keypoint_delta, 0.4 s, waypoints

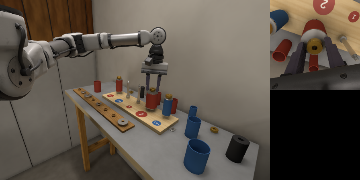R 91 193 549, 0 100 0, -97 0 23, 36. Base. Camera 327, 2 35 94, 100 -4 0

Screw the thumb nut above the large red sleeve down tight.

R500500500491500546509500455
